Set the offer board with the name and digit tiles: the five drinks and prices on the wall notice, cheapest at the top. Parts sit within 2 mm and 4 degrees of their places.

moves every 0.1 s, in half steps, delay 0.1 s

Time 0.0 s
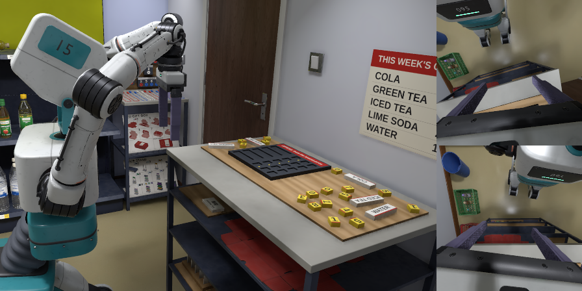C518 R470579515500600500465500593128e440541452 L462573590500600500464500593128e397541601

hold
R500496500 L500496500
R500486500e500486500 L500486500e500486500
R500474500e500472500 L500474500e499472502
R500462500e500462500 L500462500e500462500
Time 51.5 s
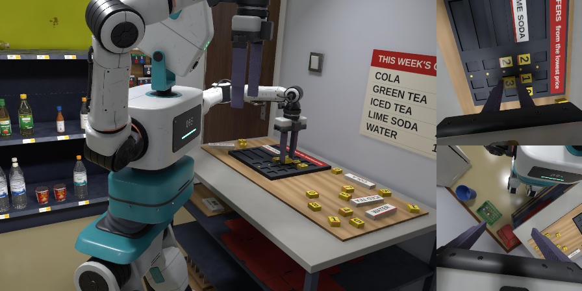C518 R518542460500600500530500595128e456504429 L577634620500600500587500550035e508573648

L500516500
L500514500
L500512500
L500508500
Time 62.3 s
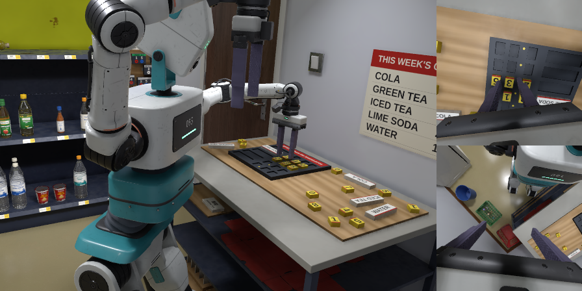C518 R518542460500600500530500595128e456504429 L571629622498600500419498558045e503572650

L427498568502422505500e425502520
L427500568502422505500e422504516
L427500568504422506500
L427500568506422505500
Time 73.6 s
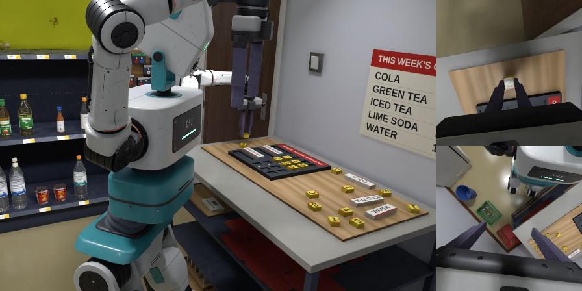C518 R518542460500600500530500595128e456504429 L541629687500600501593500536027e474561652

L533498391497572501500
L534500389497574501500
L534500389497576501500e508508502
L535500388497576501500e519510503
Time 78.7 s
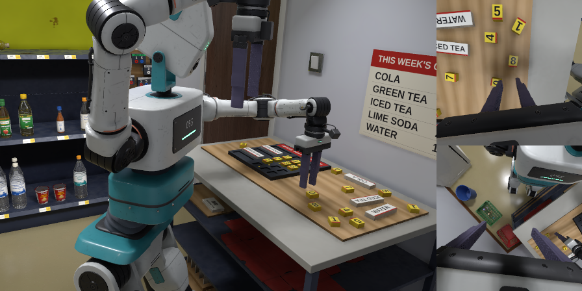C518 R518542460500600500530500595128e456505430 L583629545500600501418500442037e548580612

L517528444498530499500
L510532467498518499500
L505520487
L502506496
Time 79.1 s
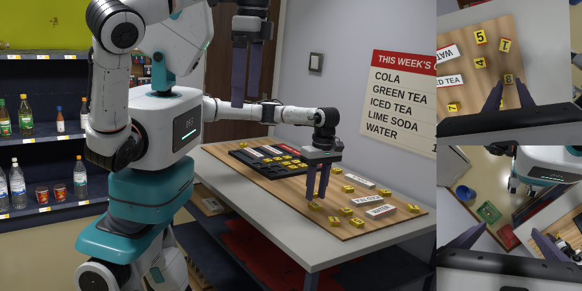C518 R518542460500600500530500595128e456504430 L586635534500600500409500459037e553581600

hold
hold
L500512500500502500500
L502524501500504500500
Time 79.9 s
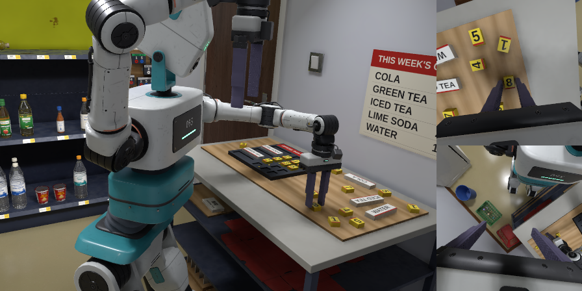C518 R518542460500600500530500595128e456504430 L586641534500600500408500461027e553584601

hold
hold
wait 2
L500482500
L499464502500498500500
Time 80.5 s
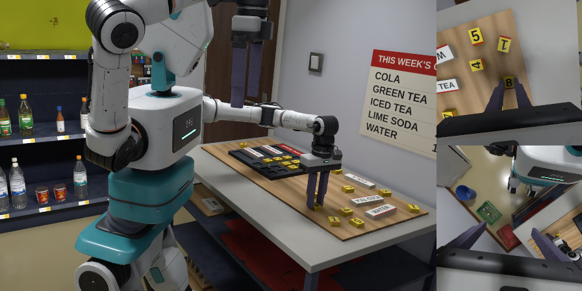C518 R518542460500600500530500595128e456504430 L586641534500600500408500461027e553584601

L495454518500488500500
L490458537500476500500
L484466566500460500500
L477476589500448500500
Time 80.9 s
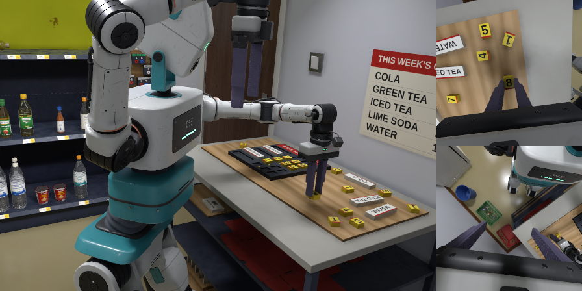C518 R518542460500600500530500595128e456504430 L584631542501600500416501446027e550580607

L472486609500436500500
L469496619501428503500
L467500622501426503500
L469500623501426503500
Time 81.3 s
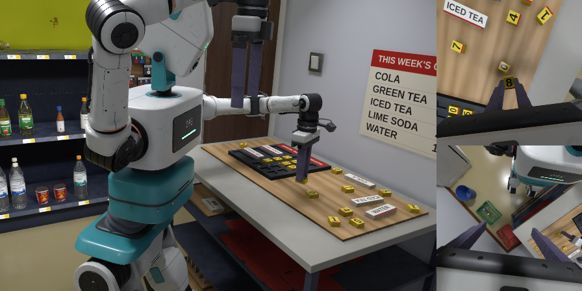C518 R518542460500600500530500595128e456504429 L579629564500600500448500415027e541579623

L469500623500426500500
L470500621500426500500
L468500621502426501500
L469500619501428503500
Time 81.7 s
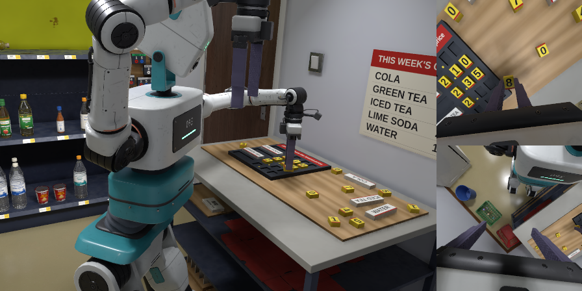C518 R518542460500600500530500595128e456504429 L572629590501600500502500400027e522576641

L472506604501438503500
L479512586502450501500
L486520558503466499500
L493522532500480500500
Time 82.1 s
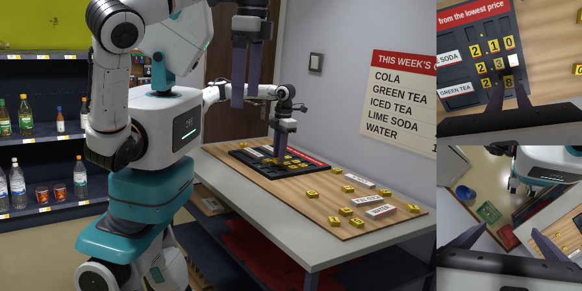C518 R518542460500600500530500595128e456504429 L566631612500600500544500410027e504572650

L497514514500490500500
hold
hold
hold
hold
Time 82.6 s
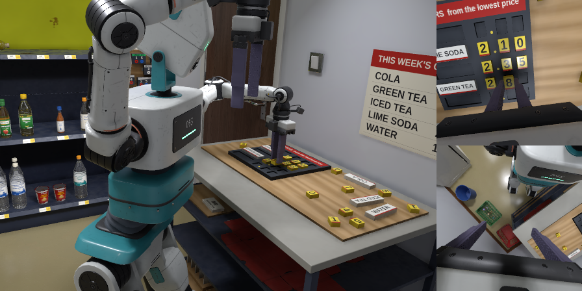C518 R518542460500600500530500595128e456504430 L566633614500600500550500413027e500571651

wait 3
L499506497
L499514497
L498518499
L500516500
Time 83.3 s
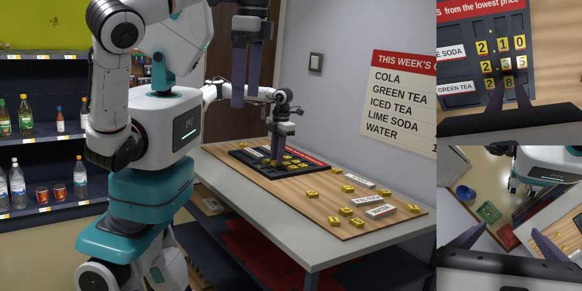C518 R518542460500600500530500595128e456504430 L566635614500600500550500413027e500571651

L500514500
L500512500
L500508500
hold
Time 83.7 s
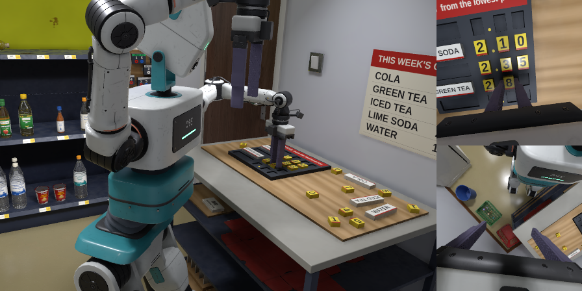C518 R518542460500600500530500595128e456504430 L566638614500600500550500413027e500571651

hold
hold
L500500500500500500510
L500500500500500500505
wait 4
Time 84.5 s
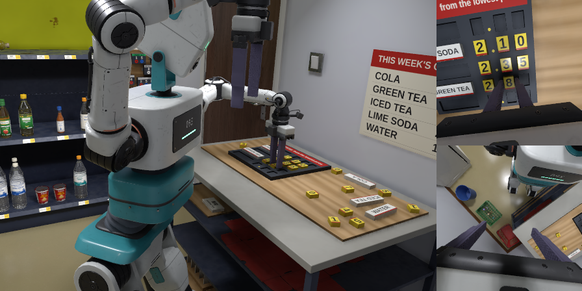C518 R518542460500600500530500595128e456504430 L566638614500600500550500413032e500571651

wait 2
L500484500
L502470496500502500505
L506466483
L515468467500502500500
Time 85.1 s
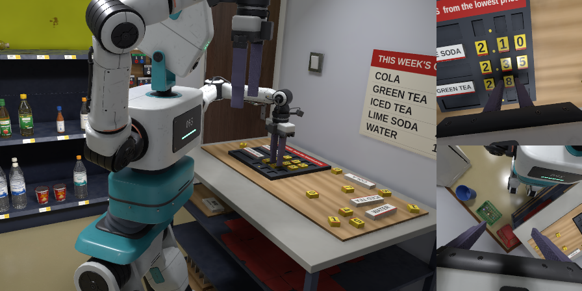C518 R518542460500600500530500595128e456504430 L566635614500600500549500413032e500571651

L524474445500506500500
L532482424500508500500
L540490408500510500500e587522461
L545498399500510500500e593518449
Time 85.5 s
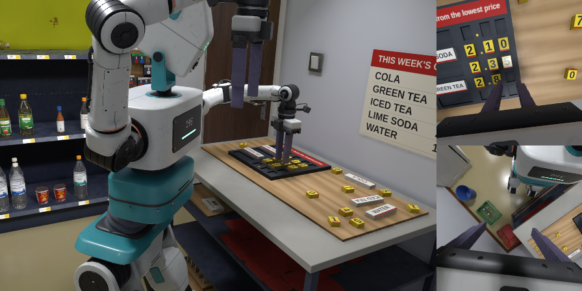C518 R518542460500600500530500595128e456504430 L571629602500600500546500411037e511574647

L545500395500510500500e591516441
L545500395500510500500e585516435
L545500395498512499500e579514428
L545502397498512499500e573510423
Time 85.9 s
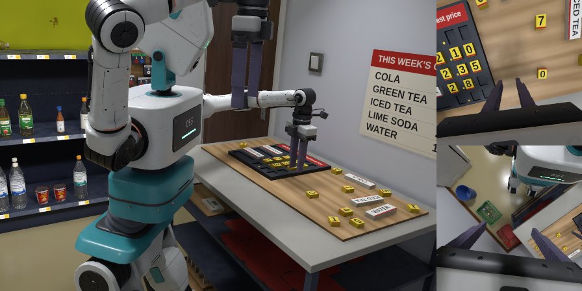C518 R518542460500600500531500595128e456504429 L580629580500600500539501408037e531578634

L539508410498508499500
L530518428501506498500
L520526452501506498500
L514530473
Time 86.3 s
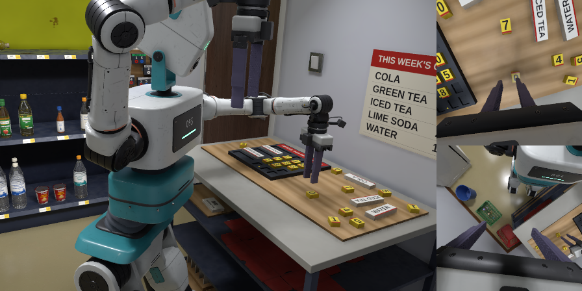C518 R518542460500600500530500595128e456504429 L589631559500600501532501405037e546581616

L506520488
L502508496498500499500
hold
hold
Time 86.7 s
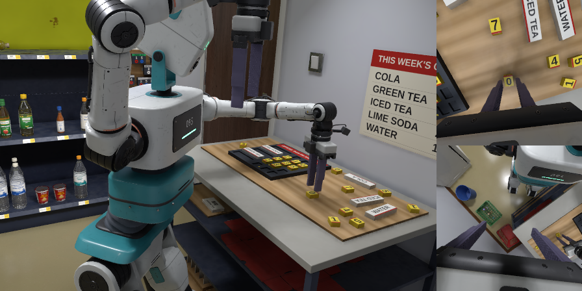C518 R518542460500600500530500595128e456504429 L590635557500600500531500405037e546582616

L499512502
L497524501500502500500
L497528501
L499524502500502500463
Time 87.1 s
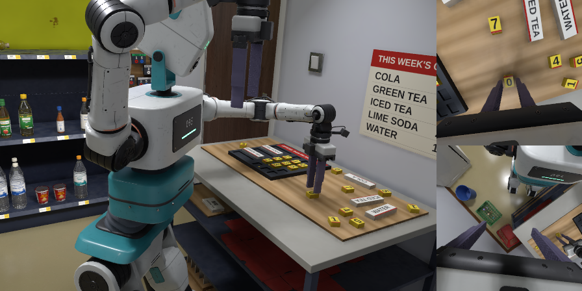C518 R518542460500600500530500595128e456504429 L590637557500600500530500405037e545583616

L500514500
L500506500
hold
hold
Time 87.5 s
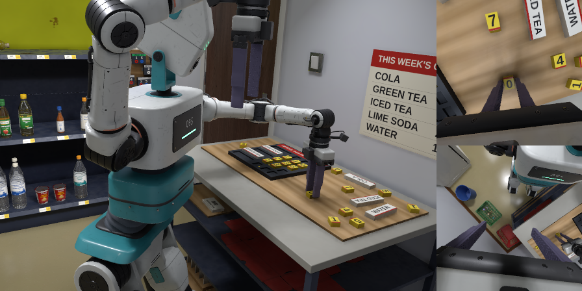C518 R518542460500600500530500595128e456504429 L590641557500600500529500404027e545584616

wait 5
L499502502
hold
hold
L499482502
L499464502500502500500
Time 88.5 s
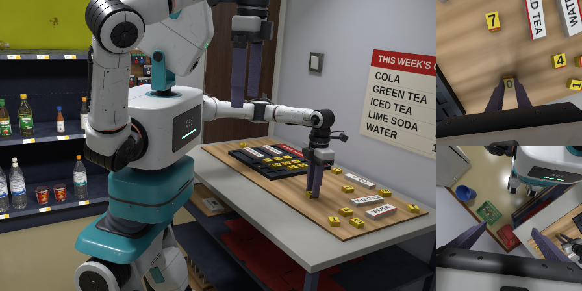C518 R518542460500600500530500595128e456504429 L590640557500600500530500404027e545583617

L499454506500512500500
L495458515500526500500
L489466526500546500500
L486474536500562500500
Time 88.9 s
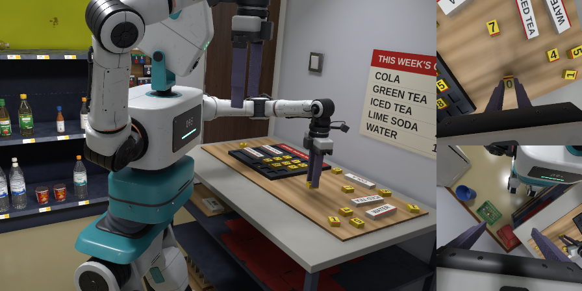C518 R518542460500600500530500595128e456504429 L589632559501600500516500401027e545581618

L483486543500574500500
L481496546502582501500
L480500548502586501500
L480500548501586503500
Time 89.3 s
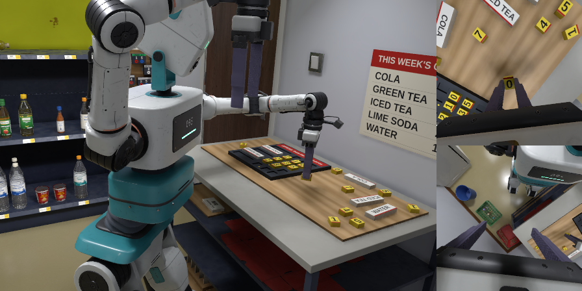C518 R518542460500600500530500595128e456504429 L585629569500600500460500409027e540579625

L482500549499586502500
L482500549500586500500
L480500548500586500500
L480500548502588501500
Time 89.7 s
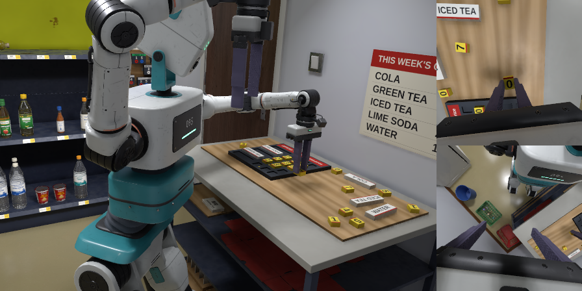C518 R518542460500600500530500595128e456504429 L581629580500600500413500451027e532578633

L482502549502588501500
L482500549502586501500
L480500548502586501500
L480500548500586500500
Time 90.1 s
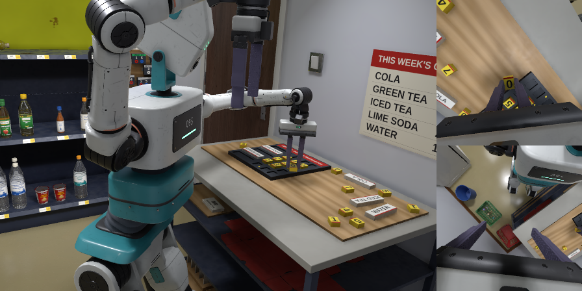C518 R518542460500600500530500595128e456504429 L577629590500600500401500514027e524577640

L480500548500586500500
L483500547502584501500
L484506541502574501500
L487512534502560501500
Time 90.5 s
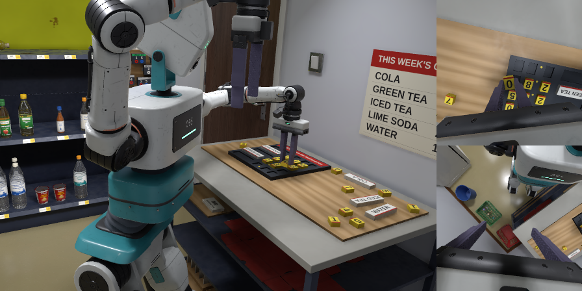C518 R518542460500600500530500595128e456504429 L572630601500600500433500574027e513574646

L491518522500542500500
L494522512500526500500
L497514505
hold
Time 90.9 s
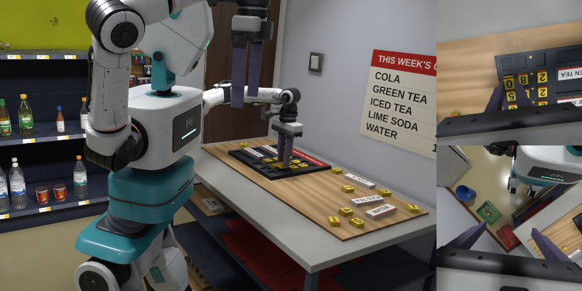C518 R518542460500600500530500595128e456504429 L571633605500600500451500587027e509574648

L500500500500500500500
hold
L500502500
L502508501
L502516501
L503518499
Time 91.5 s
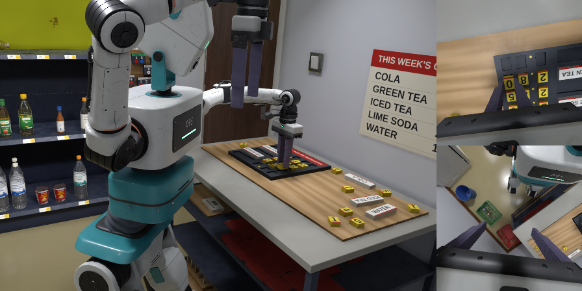C518 R518542460500600500530500595128e456504429 L571634605500600500451500587027e509574648

L501516498
L500512500
L500512500
L500508500
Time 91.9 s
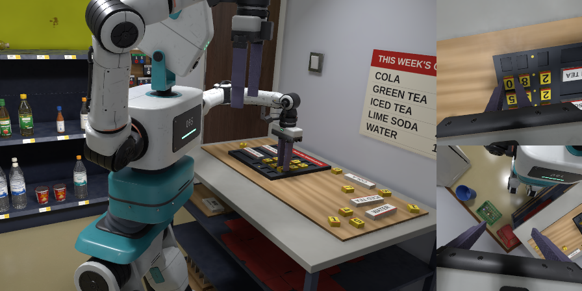C518 R518542460500600500530500595128e456504429 L571638605500600500451500587027e510574648

hold
L500502500500502500500
hold
hold
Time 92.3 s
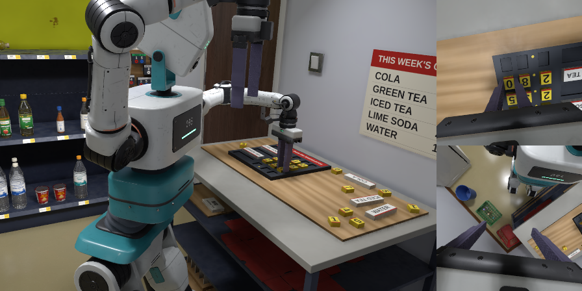C518 R518542460500600500530500595128e456504429 L571638605500600500451500587027e510574648

L500502500500500500510
L500502500500500500505
hold
hold
hold
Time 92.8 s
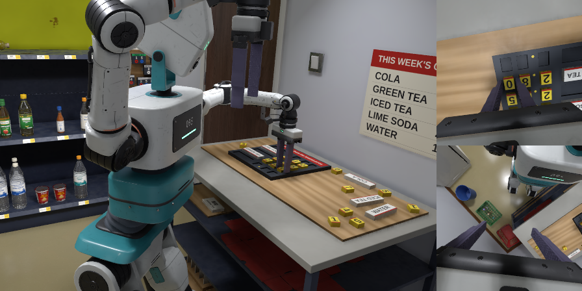C518 R518542460500600500530500595128e456504429 L571639605500600500451500587037e510574648

hold
hold
hold
L500484500
L500468500500498500513
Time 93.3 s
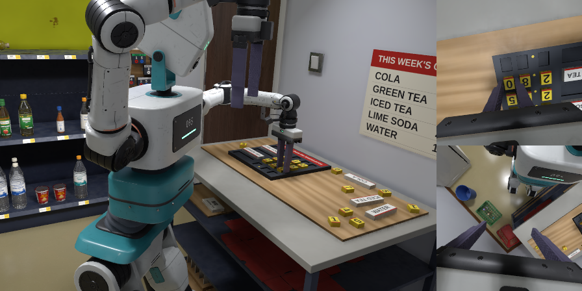C518 R518542460500600500530500595128e456504429 L571638605500600500451500587032e510574648

L508464493500488500500
L517468484501474498500
L531474471499458497500
L541480463499442497500e550508476
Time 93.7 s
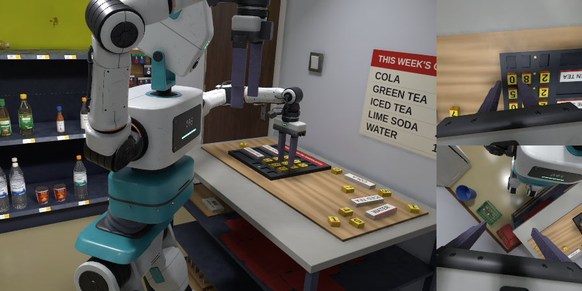C518 R518542460500600500530500595128e456504429 L575630601501600500436501577045e514575645

L550488456500430496500e559506467
L553496448500422496500e559508463
L554498447498420495500
L555498449498420495500
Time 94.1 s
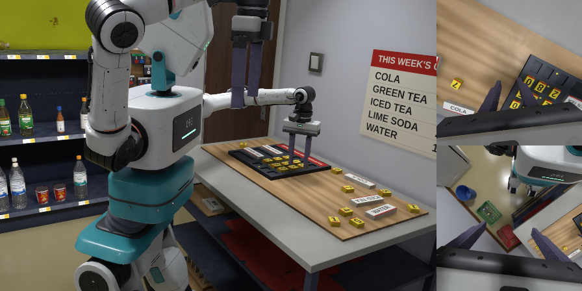C518 R518542460500600500531500595128e456504429 L586629591503600501405503531045e527577637

L555500449498420495500
L556500448496420494500
L554500447496420494500
L554500447496418494500
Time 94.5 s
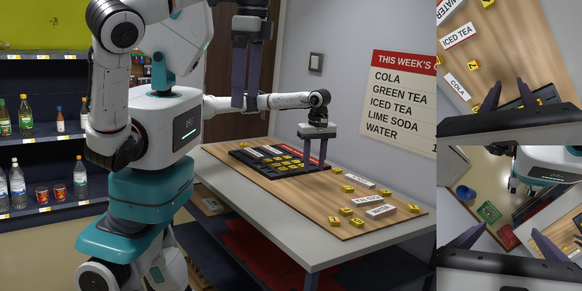C518 R518542460500600500530500595128e456504429 L598629579505600503404506471045e539579626

L556500448496418491500
L556498448496420491500
L556498448495420493500
L556500448493420492500
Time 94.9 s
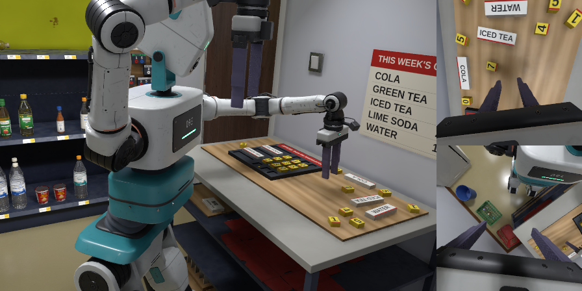C518 R518542460500600500530500595128e456504429 L609628569508600504433508426045e546579616

L555500449494420490500
L557500450494420490500
L558500449493422492500
L555502449491424491500
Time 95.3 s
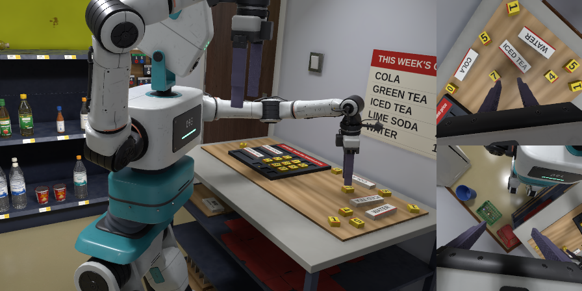C518 R518542460500600500530500595128e456504430 L621628558511599505487506401045e553579600

L547510456493432492500
L538518465495444493500
L527526478496462494500
L518530487498480495500
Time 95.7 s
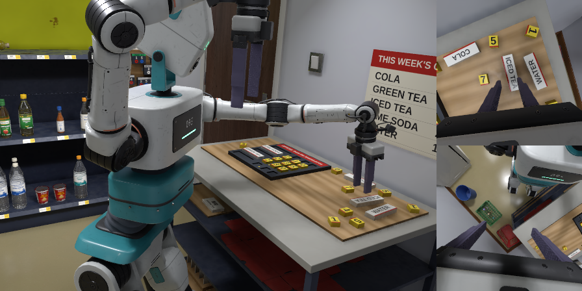C518 R518542460500600500530500595128e456504429 L630631549513599506534501406045e557577583

L507522495499492497500
hold
hold
hold
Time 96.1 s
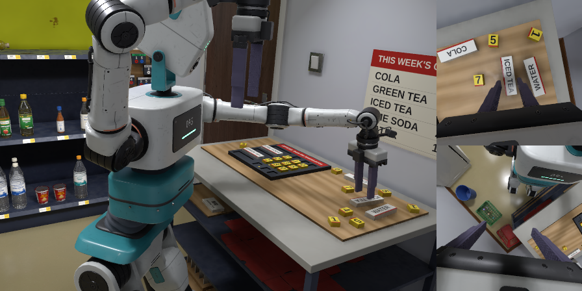C518 R518542460500600500530500595128e456504430 L631635548514599506540500408045e557578580

L500512500
L501524498
L500526500
L500522500500500500460
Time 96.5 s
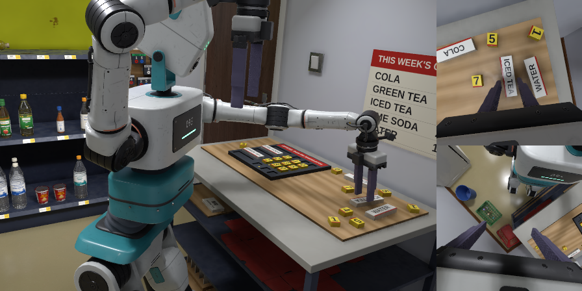C518 R518542460500600500530500595128e456504429 L631638548514599506539500408045e557580580

L500516500500498500460
L500508500500498500460
L500500500500500500460
L500500500500500500490
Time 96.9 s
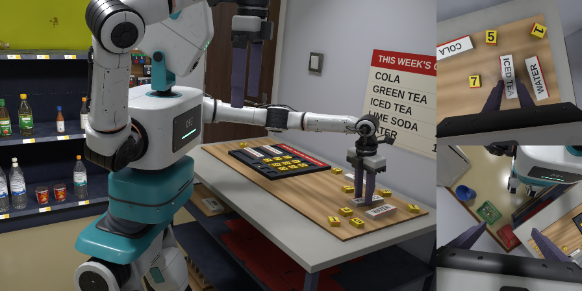C518 R518542460500600500530500595128e456504429 L631641548514599506540500408035e557581580

L500500500500500500490
L500500500500500500490
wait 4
L500480500
L496460503
L487452512498494499500
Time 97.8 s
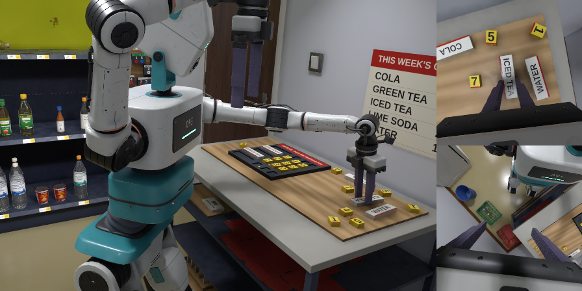C518 R518542460500600500530500595128e456504429 L631638548514599506540500408035e557579581

L473458527497486501500
L454464546496476503500
L437474562498468504500
L422486575498462504500
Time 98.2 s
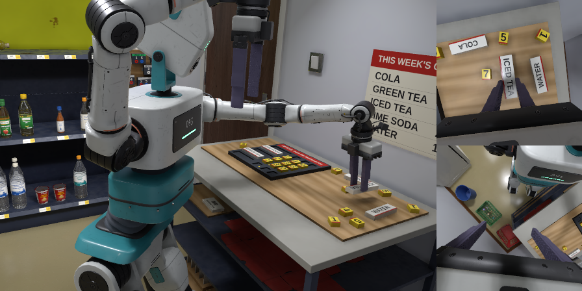C518 R518542460500600500530500595128e456504429 L624629556513599506552499415035e554580596

L414494582497458505500
L412498585497456505500
L412500585497456505500e446490598
L412500585498454504500e439482594
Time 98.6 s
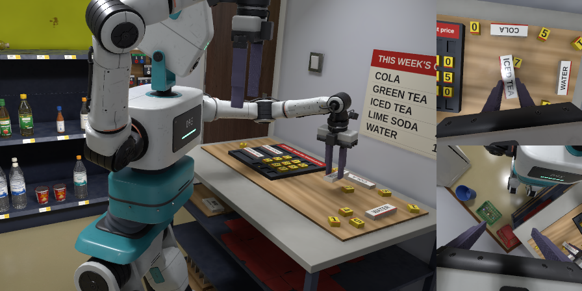C518 R518542460500600500530500595128e456504429 L608628571510599508573498432035e547582613

L412500585498454504500
L412502585498456504500
L411502587500456504500
L411500587500454504500
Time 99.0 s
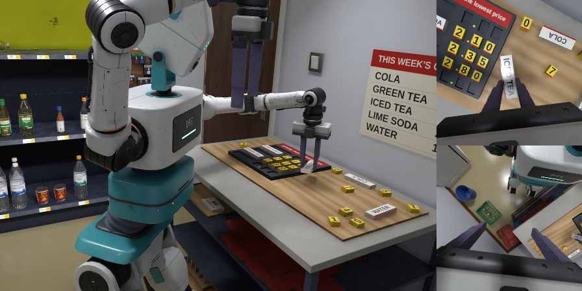C518 R518542460500600500531500595128e456504429 L589628589506599509591498460035e532579633

L412500585500454504500
L413502583501456503500
L413502583501456503500
L414500586503456504500
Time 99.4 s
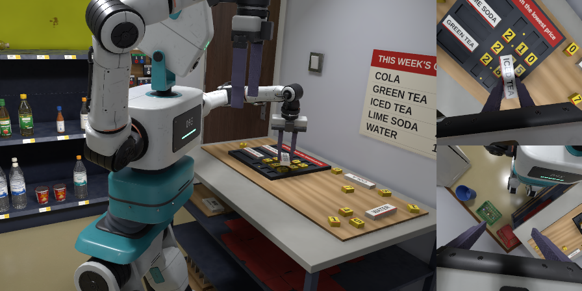C518 R518542460500600500530500595128e456504429 L568628610501599511600500496035e505572649

L414500586504456502500
L412502585504456502500
L414502582504456502500
L425506572504462502500e409478498
